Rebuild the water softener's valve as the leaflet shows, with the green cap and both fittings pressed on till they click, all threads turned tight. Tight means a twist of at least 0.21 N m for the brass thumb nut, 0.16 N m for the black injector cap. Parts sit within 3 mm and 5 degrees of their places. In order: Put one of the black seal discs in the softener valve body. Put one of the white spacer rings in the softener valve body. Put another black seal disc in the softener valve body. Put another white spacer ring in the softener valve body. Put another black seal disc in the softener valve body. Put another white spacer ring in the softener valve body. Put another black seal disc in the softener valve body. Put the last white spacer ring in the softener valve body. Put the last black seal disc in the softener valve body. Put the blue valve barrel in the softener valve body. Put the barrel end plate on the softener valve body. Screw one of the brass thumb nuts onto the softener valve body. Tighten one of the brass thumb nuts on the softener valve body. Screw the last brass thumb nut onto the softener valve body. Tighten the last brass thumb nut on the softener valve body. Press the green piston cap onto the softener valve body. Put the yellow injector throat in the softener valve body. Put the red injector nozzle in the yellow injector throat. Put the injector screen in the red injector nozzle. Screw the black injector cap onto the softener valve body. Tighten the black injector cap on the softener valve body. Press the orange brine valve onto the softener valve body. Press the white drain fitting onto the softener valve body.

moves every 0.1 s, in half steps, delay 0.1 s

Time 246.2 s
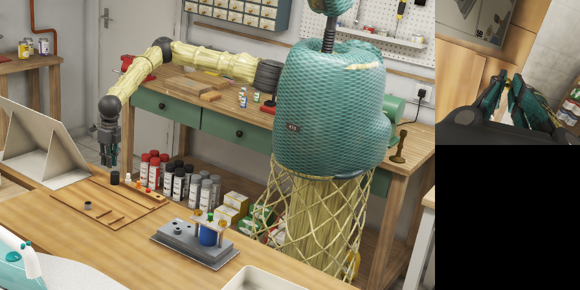C523 R415741756500600500556500583014e454653865

R501434498
R502410497
R512402484
R525404464e490484483
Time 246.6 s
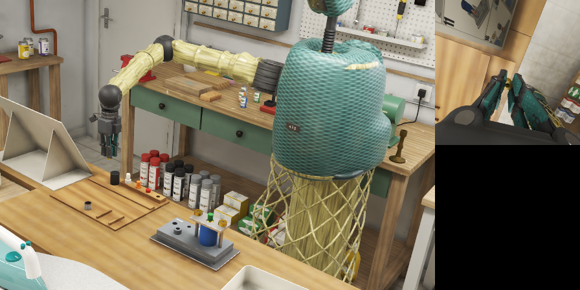C523 R415728755500600499556501583014e456651868

R542424441e481486466
R553448423
R561470413
R564486408500500500500
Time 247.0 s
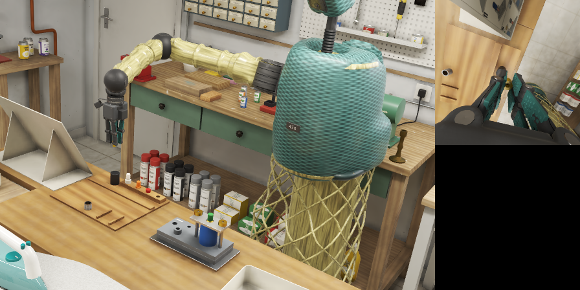C523 R423711744500600500556500583014e452647861

R566496407
R564498408e471482418
R564498408e473488417
R564498408
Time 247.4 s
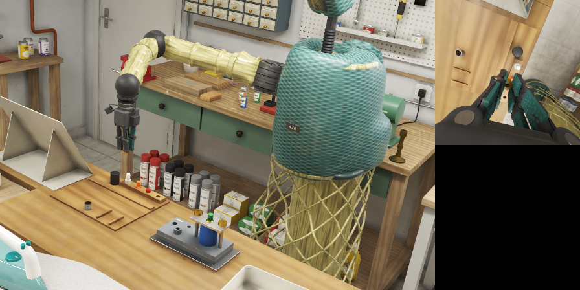C523 R437709724500600500556500583014e445642844

R564500408
R566500409e483486407
R566498409e486486402
R564500408e489488402
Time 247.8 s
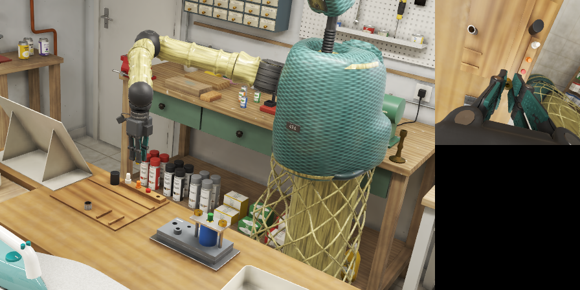C523 R451709705500600500556500583014e441638823

R564500408e493490400
R564500408e498490396
R564498408e503490397
R564498408e507492398
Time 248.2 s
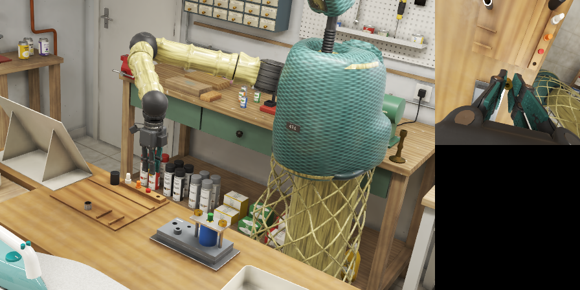C523 R465710685500600501556500583014e439636801

R564500408e512492398
R564502408e517496395
R565504411e519498402
R561506416497502500500e523500407
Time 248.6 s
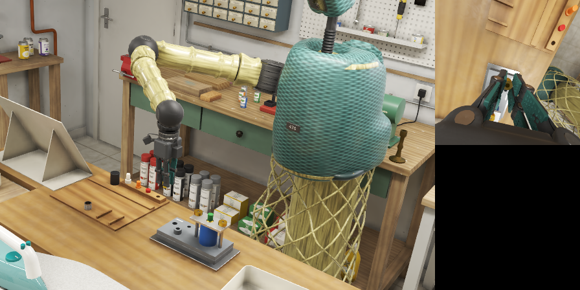C523 R479710664500600501556500583014e442634777

R551516429e523508417
R536532449e517518438
R520548470e508524466
R508562489e503532480
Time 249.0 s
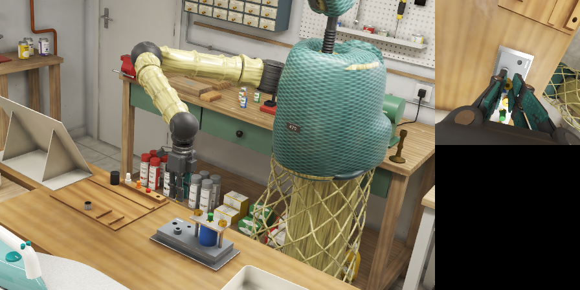C523 R490713649500600500556500583014e447635759

R500568500500500500500e499534492
R499566502e498530496
R500556500e499530494
R502544501
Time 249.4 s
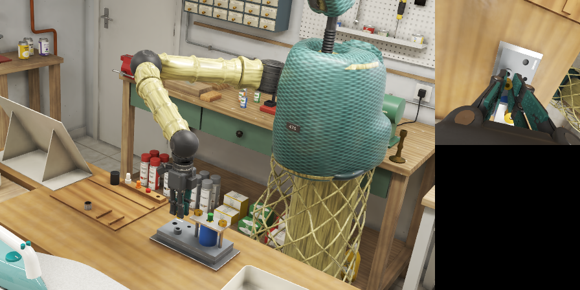C523 R491728647500600500556500583014e447642756

R502526501
R500510500
hold
hold
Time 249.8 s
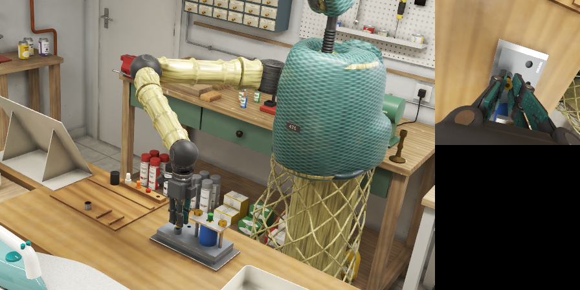C523 R491734647500600500556500583014e447645755

hold
hold
hold
R500500503
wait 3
R501504498
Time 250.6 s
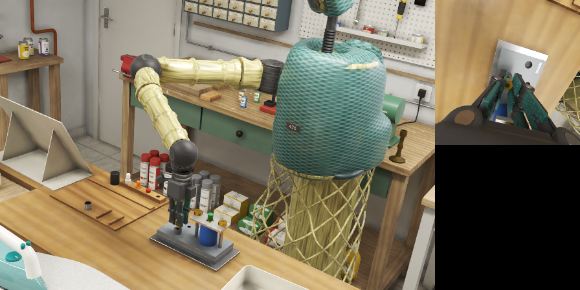C523 R491734648500600500556500583014e447645755

R501508498
R501512498
R500514500
R500510500
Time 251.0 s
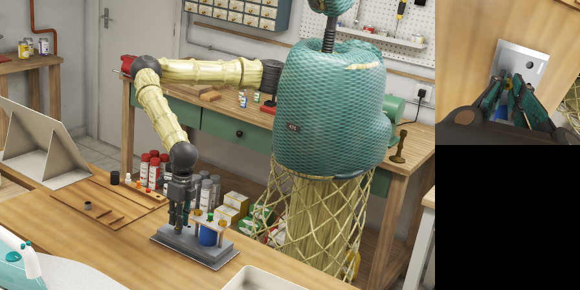C523 R491736647500600500556500583014e447646755

hold
hold
R500508500
R500514500
R500512500
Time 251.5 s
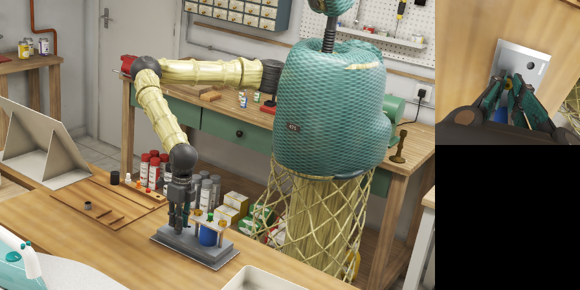C523 R491738647500600500556500583014e447647754

hold
hold
R502504501500500500513
hold
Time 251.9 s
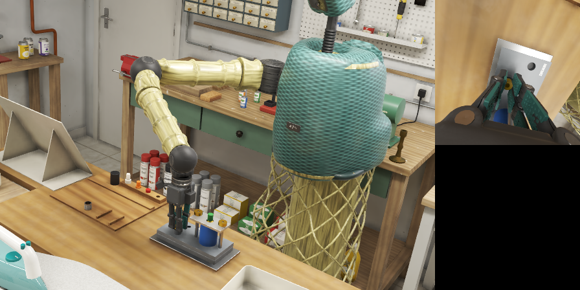C523 R491739647500600500556500583014e447647754

R500502500
hold
R501484498e498498506
R501464498e499488504
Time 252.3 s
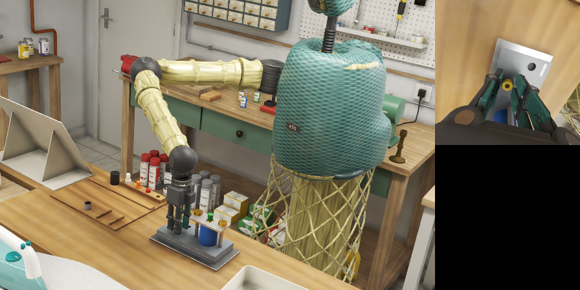C523 R491739648500600500556500583027e447647754

R500436500e498474509
R500412500e499460512
R496408512e495452526
R487418533e490456543
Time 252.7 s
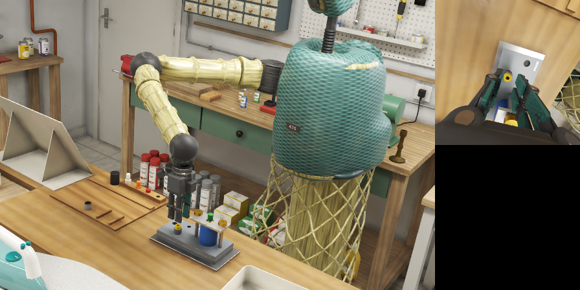C523 R491729648500600500556500583027e447642756

R474442561e483470565
R465468583e477484590
R458486596500500500504e476494605
R455496599e479502607
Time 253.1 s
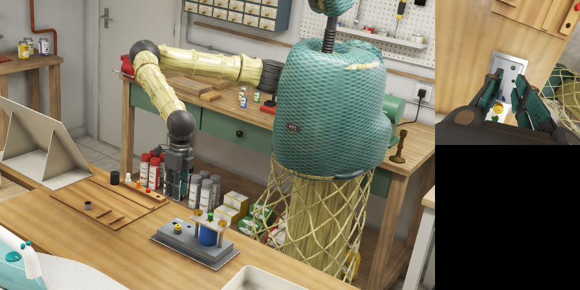C523 R486713660500600500556501583027e443635771

R455498599e484506608
R458500599e489504607
R458502601e494506611
R457502600503498500500e497514613
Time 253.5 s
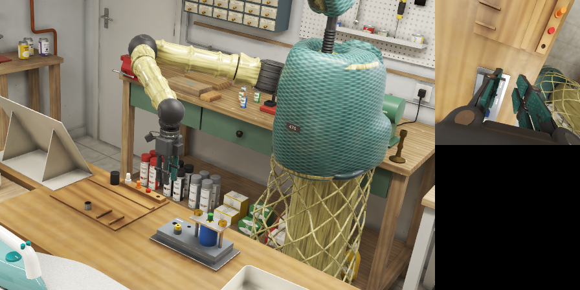C523 R477712678500600499556501583031e439636794

R456504597e502516610
R456512597e508516609
R460524595e512524604
R462538589
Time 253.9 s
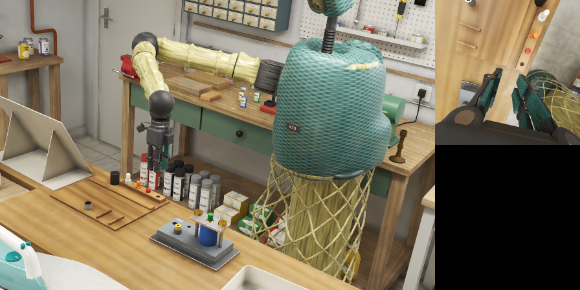C523 R466714703500600499556501583031e440639819

R466556575
R477572553
R490574530
R496566512e499524504
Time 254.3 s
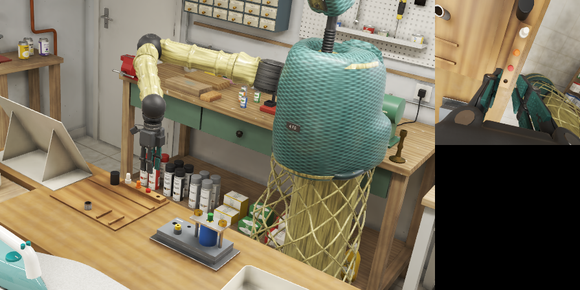C523 R459723718500600500556500583031e443645836

R499554502e497520498
R500540500e498516493
R503526500
hold
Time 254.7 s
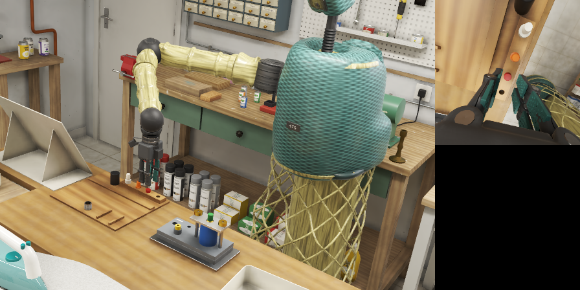C523 R458738721500600500556500583031e442649836

hold
hold
hold
R500520500
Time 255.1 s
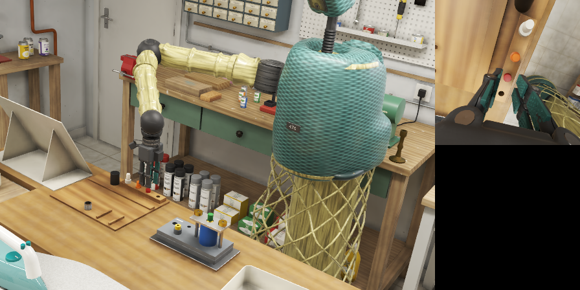C523 R458740721500600500556500583031e442650836

R500538500
R500538500
R502526501
R502512501
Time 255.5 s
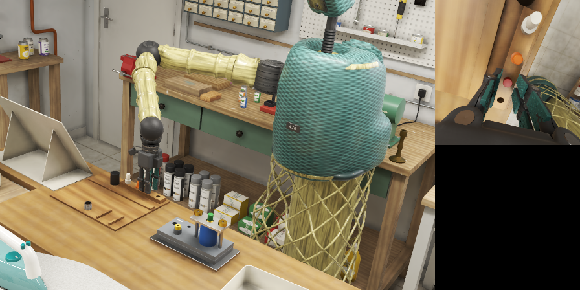C523 R458746721500600500556500583031e442651834

hold
hold
R500500500500500500479
hold
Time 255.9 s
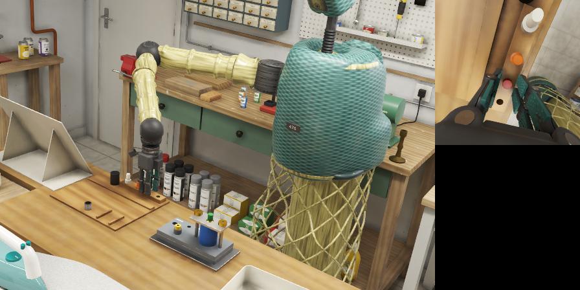C523 R458747721500600500556500583031e442652834

hold
hold
R501496498
R501488498500500500494
R501478498500500500504
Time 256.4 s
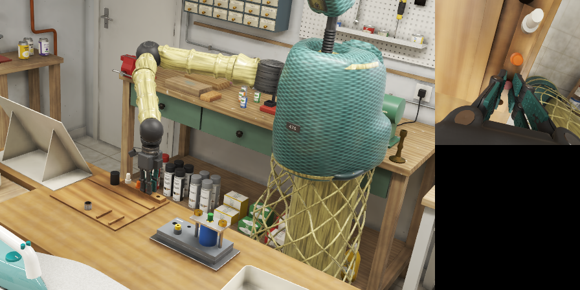C523 R458747721500600500556500583015e442651834

R501468498
R503464500
R502464501e503494510
R500466500e503498510
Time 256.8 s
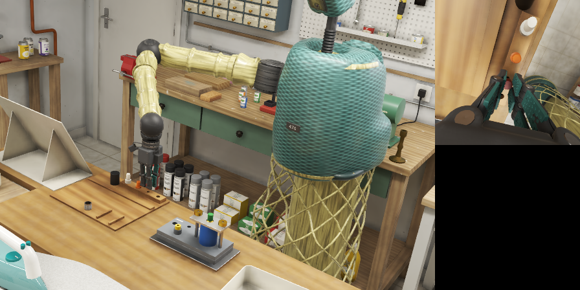C523 R458741721500600500556500583015e442649835

R501480498
hold
hold
hold
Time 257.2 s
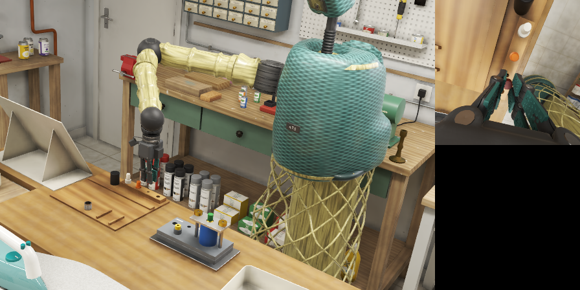C523 R458737721500600500556500583015e443649836

R500474500
R501446498
R504420491
R511408478e498472489
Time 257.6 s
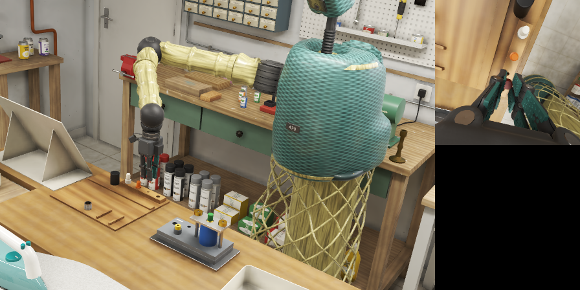C523 R458731721500600500556500583015e443647837

R521414453e491470458
R531432429e485466426
R539456409e484468402
R544474403e485476394
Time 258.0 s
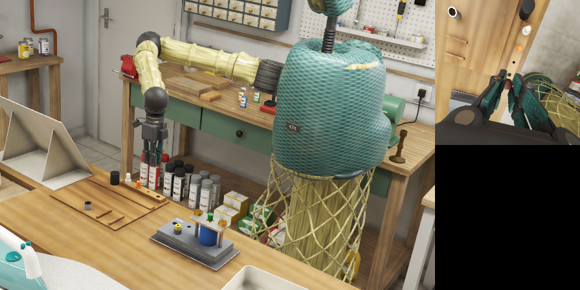C523 R462714712500600500556500583015e441640829

R546488399e489482389
R547496398e493488390
R546500397e499492389
R544502398e505490391
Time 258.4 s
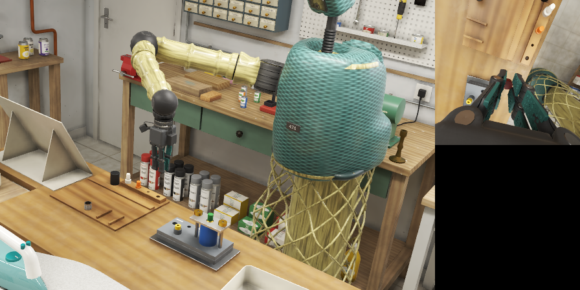C523 R472710690500600501556499583015e439636804

R546502399e510490390
R546502399497502500500e516496389
R546502399e520498394
R544506403e524502395
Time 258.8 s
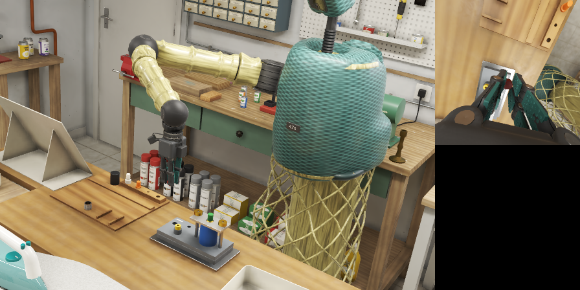C523 R482710668500600501556499583015e442634779

R538514413e524506408
R530524430e521514426
R517544460e510524460
R506562489e501530486
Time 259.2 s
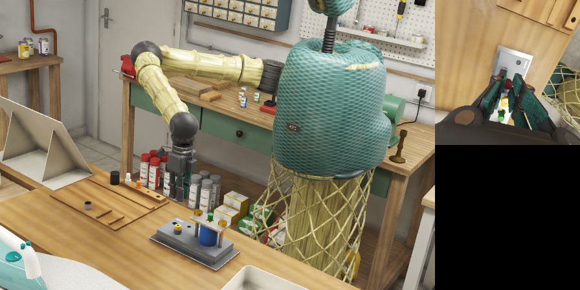C523 R490713649500600501556499583015e447635759

R499568502e498536493
R499562502e497534498
R500552500
R502536501
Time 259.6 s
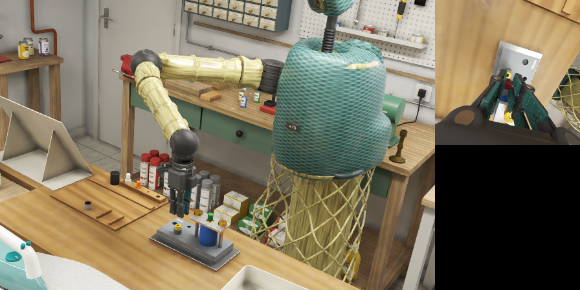C523 R491727647500600500556500583015e447642756

R502516501
hold
hold
R500502500
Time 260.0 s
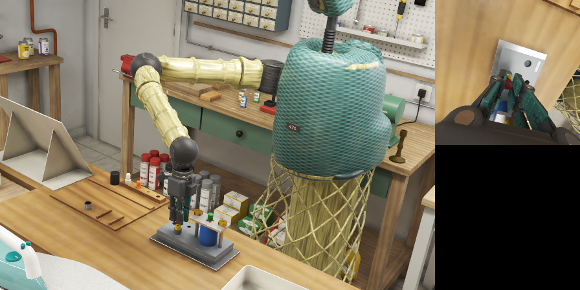C523 R491732648500600500556500583015e447644755

R500508500
R500512500
R500514500
hold
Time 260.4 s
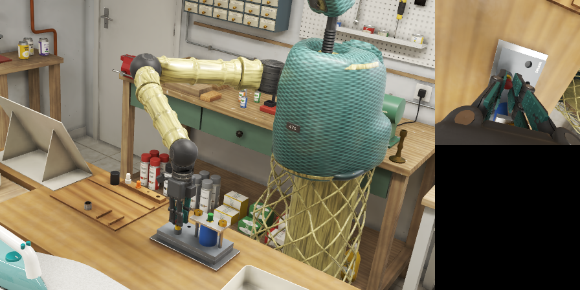C523 R491734648500600500556500583015e447645755

hold
hold
R500506500
R500512500
hold
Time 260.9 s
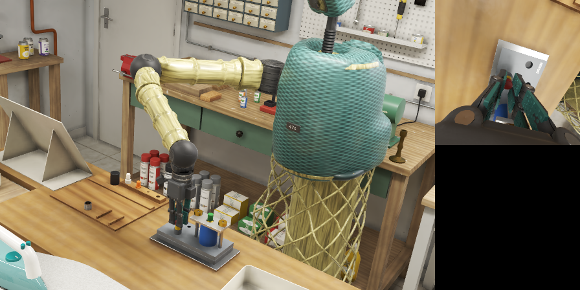C523 R491735648500600500556500583015e447645755

hold
R503502500500500500512
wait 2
R500502500
Re499510502
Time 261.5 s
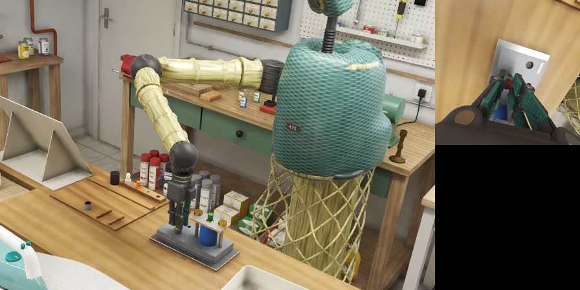C523 R491736648500600500556500583015e447645755

hold
hold
hold
R503496500
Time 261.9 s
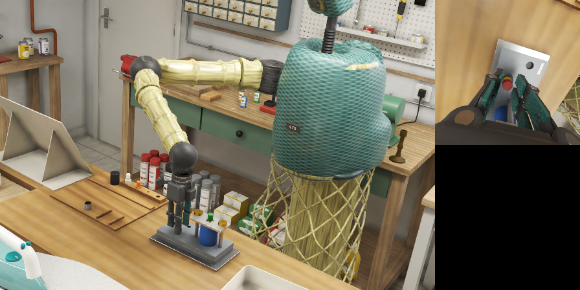C523 R491736648500600500556500583027e447647755

R500476500
R500452500
R500426500e499464512
R496412502e498464516
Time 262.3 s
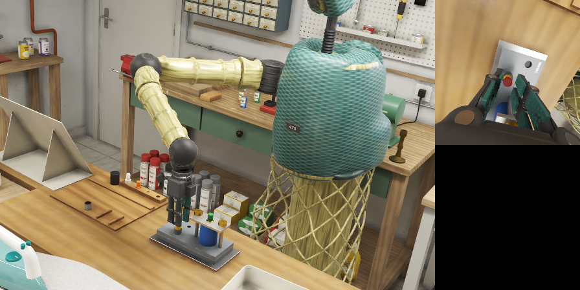C523 R491731648500600500556500583027e447643756

R472422514e493464532
R441442528e487472550
R420466540e482490564
R409484544500500500511e481500568
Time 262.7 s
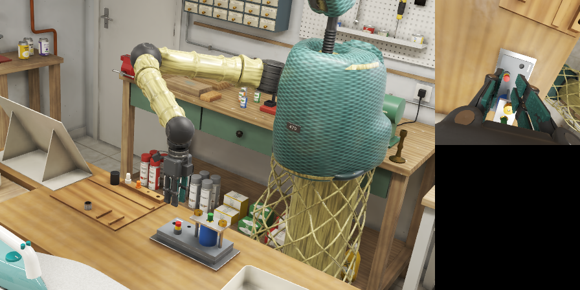C523 R485715651500600499556500583027e445636763

R405496546e483504565
R406498544e486504562
R406498544e488506559
R405500546502500501500e491504556
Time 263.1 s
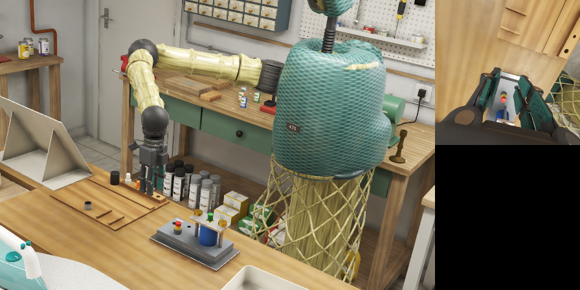C523 R464713660500600499556501583038e441636778

R407500547e492508554
R405500546e493508552
R405502546e495506546
R408504546e496508542
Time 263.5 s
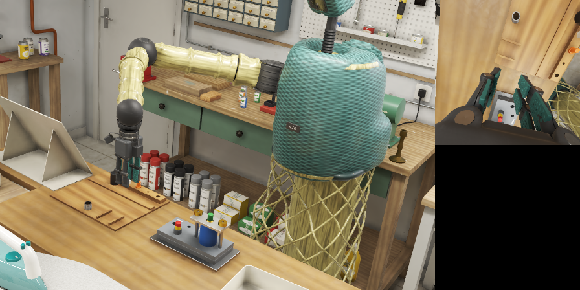C523 R446713669500600500556500583038e440638790

R409508544e497510538
R409518544500498500500e497512533
R413534542e497522528
R423548539e497524520
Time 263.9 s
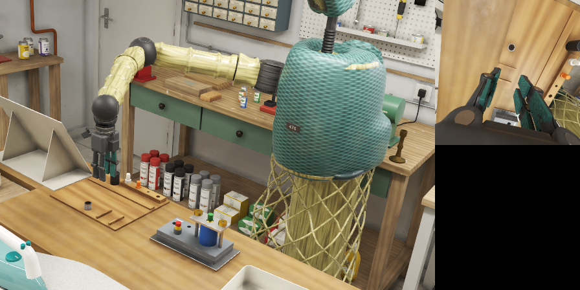C523 R422715680501600500556500583038e439640798

R444564528e497528510
R467576517e497534500
R485570506e498530493
R499560502500500503500
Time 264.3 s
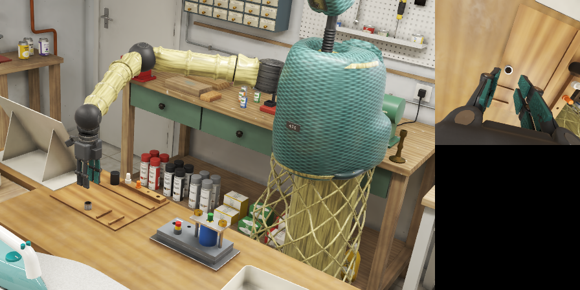C523 R409728687501600500555500583038e438647801

R503544500
R503532500
R501516498
hold
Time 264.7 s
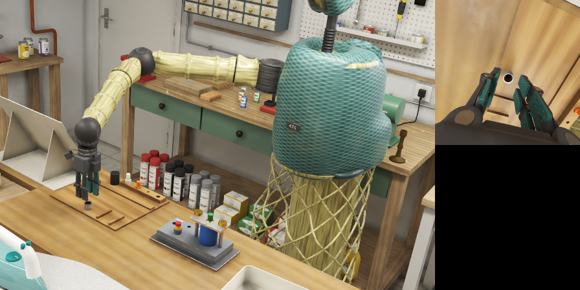C523 R409739687500600500556500583038e438650800

hold
R503498500
hold
hold
R503514502
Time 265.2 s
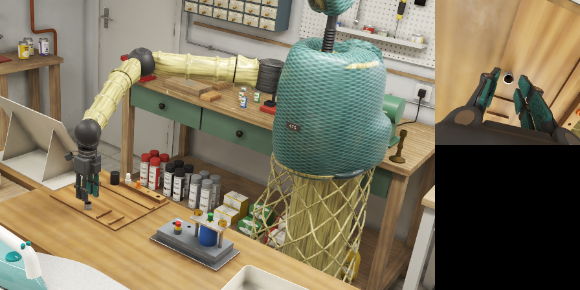C523 R409740687500600500555500583038e438651799

R505528504
R503534502e500518500
R502530501e500518497
R503524500
